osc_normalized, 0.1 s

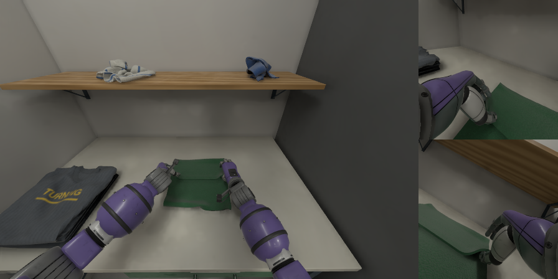R 648 -69 847, 63 15 -76, 76 8 64, 38, tips 15 20 124, 21 73 125, 4 74 125, -13 74 122. L 640 172 855, 50 -39 -77, -62 -79 0, 37, tips 15 -21 124, 21 -73 125, 4 -73 125, -13 -73 122. Base. Head 0 34. Camera 155 0 1380, 83 0 -56, 0 -100 0

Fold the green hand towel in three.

[-0.025, 0.000, 0.020, 0.000, 0.000, 0.000, 0.12, -0.005, 0.006, 0.000, 0.000, 0.000, 0.000, 0.000, 0.000, 0.000, 0.000, 0.000, 0.000, -0.014, 0.027, 0.021, 0.000, 0.000, 0.000, 0.15, 0.000, 0.000, 0.000, 0.000, 0.000, 0.000, 0.000, 0.000, 0.000, 0.000, 0.000, 0.000, 0.000, 0.000, 0.000, 0.000, 0.000]
